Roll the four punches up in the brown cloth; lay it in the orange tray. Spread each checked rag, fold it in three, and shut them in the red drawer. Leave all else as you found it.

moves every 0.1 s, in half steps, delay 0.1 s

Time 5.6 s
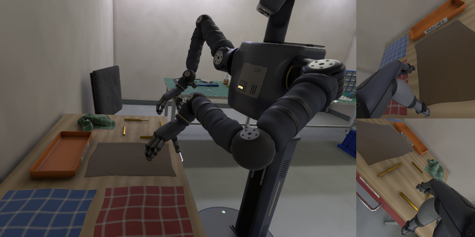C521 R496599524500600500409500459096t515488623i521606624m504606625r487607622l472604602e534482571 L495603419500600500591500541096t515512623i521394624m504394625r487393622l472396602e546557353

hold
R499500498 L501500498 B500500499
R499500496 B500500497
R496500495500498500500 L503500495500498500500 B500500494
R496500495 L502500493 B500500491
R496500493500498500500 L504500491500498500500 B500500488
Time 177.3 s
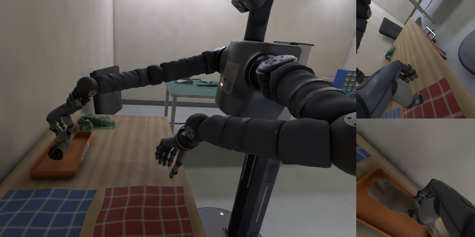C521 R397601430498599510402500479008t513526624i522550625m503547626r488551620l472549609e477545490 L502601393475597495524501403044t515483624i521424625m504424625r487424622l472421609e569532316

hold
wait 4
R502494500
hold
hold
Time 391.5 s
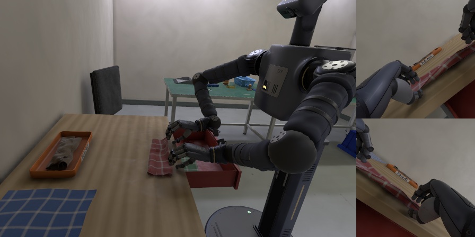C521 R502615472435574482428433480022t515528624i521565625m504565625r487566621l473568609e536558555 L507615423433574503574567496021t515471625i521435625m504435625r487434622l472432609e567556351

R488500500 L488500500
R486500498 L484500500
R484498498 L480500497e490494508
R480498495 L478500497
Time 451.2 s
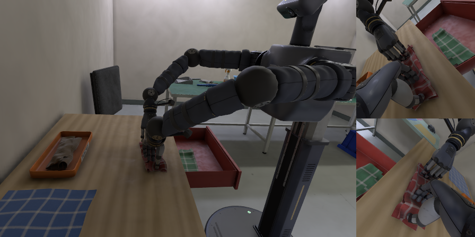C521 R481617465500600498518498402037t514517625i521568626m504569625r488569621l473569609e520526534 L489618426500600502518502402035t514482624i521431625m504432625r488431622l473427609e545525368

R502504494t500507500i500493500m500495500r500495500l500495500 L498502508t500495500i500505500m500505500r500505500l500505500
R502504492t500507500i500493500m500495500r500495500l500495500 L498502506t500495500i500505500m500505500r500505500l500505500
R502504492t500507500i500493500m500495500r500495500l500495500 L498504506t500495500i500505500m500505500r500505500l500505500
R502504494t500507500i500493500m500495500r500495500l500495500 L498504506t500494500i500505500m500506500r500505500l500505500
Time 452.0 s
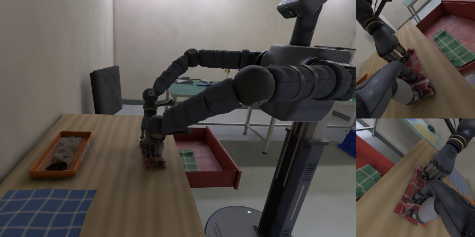C521 R481617462500600498518498402011t515528625i521552626m504556626r488556622l473556609e519526533 L488617429500600502518502402013t514472625i521444626m504445626r487444622l472440609e545525370

R502504494t500508499m500494500r500495500l500495500 Lt500492499i500507499m500506499r500505500l500505500
Rt500503499m500494499r500495500l500496500 L500504504t500492499m500506499r500506500l500506500
R500504496t500508498i500499500m500498499r500495500 Lt501494499i500502499m500502499l500507500
Rt501515496i499495498m500498498r500497500 Lt501486497i499506498m500504498
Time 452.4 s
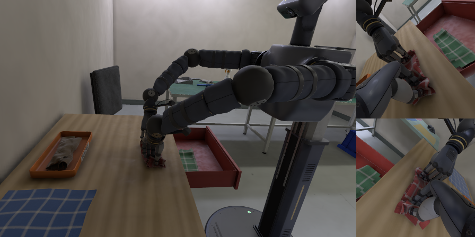C521 R481617461500600498518498402004t515531625i521549625m504550626r488550622l473550609e519526532 L488617430500600502518502402005t514470625i521450626m504450626r487450622l472446609e544525371

Rt502521494i499491497m501497498 Lt502479494i499509497m501506497
Rt502522493i499490496 Lt502478493i499511496m501507497
Lt502478493
Rm500496498 L498504500
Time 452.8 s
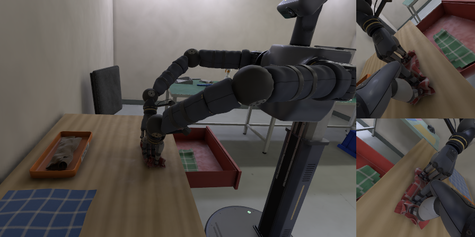C521 R481617461500600498518498402002t515533625i521550625m504550625r488547622l473549609e519526532 L488617430500600502518502402002t515468625i521450625m504450626r487453622l472451609e544525371

Rm500495498 Lm500508497
Ri498489496 Li499510496
Lt502477492m500508496
Rt502521493 Li498511495
Rt502522493
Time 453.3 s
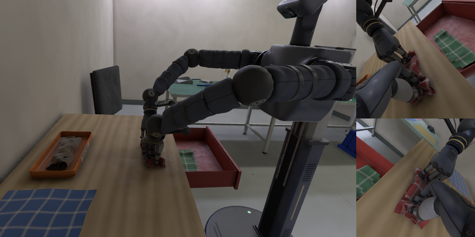C521 R481617461500600498518498402001t515533625i521549625m504549625r488548622l473549609e519526532 L488617430500600502518502402002t515468625i523451625m503451626r487453622l472452609e544525371

hold
hold
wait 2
R500500500 L500500498
R500494502 L500494498
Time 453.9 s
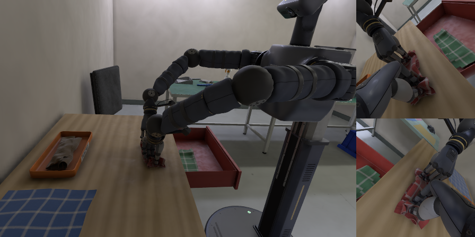C521 R481617461500600498518498402001t515533625i521549625m504549625r488548622l473549609e519526532 L488617430500600502518502402001t515468625i521450625m503451626r487453622l472452609e544525371

R500490502i499489496 L500490498
R502486504m500495497 L502486498
R504484504 L504484498
R504482504 L504482500
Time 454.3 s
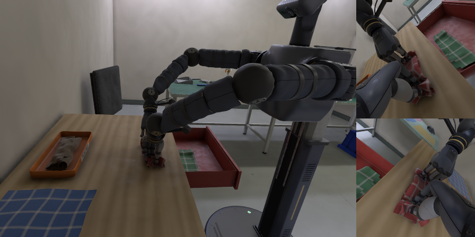C521 R481615461500600498518498402001t515533625i520550625m504550625r488548622l473549609e519525533 L488615430500600502518502402001t515467625i521451625m503451626r487453622l472452609e545523370

R506480506 L506482502
R510480510 L510480502
R514478510 L512476504
R512476510 L512476504
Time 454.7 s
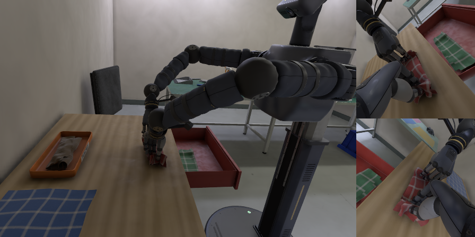C521 R483611462500600498518498402001t514534625i520550625m504550625r488548622l473549609e520521536 L490611430500600502518502402001t515467625i520451625m503451626r487453622l472452609e545520369

R508486506 L508484502
hold
hold
hold
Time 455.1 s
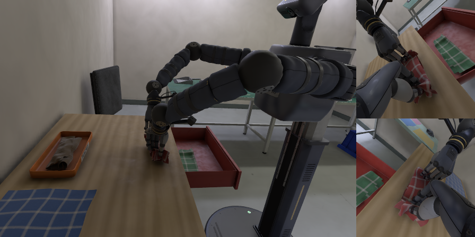C521 R485608464500600498518498402001t514534625i520550625m504550625r488548622l473549609e520518538 L491608431500600502518502402001t515467625i520451625m503451626r487453622l472452609e546516368

hold
hold
R526496517 L526498515
R551496533e519484555 L551496531
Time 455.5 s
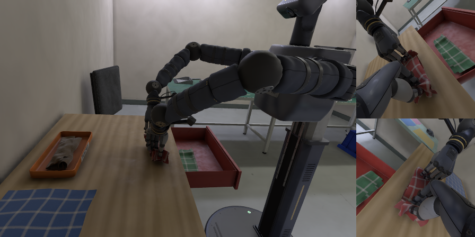C521 R485608464500600498518498402001t514534625i520550625m504550625r488548622l473549609e520518538 L491608431500600502518502402001t515467625i520451625m503451626r487453622l472452609e546516368

R563494542e522482561 L561494538
R563494542e524488559 L561494540498502500500
R561498542e528498563 L561498540
R559500542e532504565 L559500540500500500500
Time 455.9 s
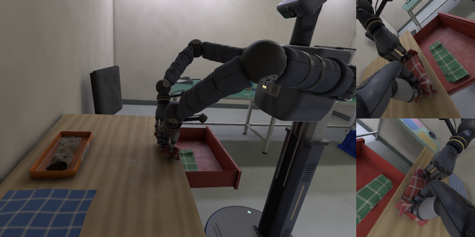C521 R497607472500600498518498402001t514534625i520550625m504550625r488548622l473549609e525515550 L503607438500600502517502402001t515467625i520451625m503451626r487453622l472452609e546510368

R561500542e536506565 L559500542
R563500544e540514565 L561500542
R565504548502502498500e546518567 L563502546
R565510552e550520565 L565508550500502500500
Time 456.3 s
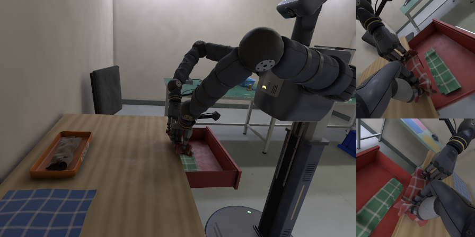C521 R510607481500600498518498402001t515534625i520550625m503550625r488548622l473549609e533516564 L516607447500600502517502402001t515467625i520451625m503451626r487453622l472452609e545504373

R565514554500500500500e558528568 L567516552
R567518554500500500500e564534566 L565518552
R565524550e565532556 L563522550
R561526546e561532546 L561526546
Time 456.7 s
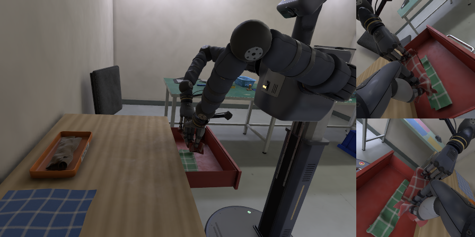C521 R523609491500600498517498401001t514534625i520550625m503550625r488548622l473549609e545522578 L529610457500600502517502401001t515467625i521451625m503451626r487452622l472452609e542500385

R557528542 L557528542
R553534535 L553536535e485530544
R551544531e539522521 L549544529e487550534
R547552527500502500500 L545550525500502500500e487558522
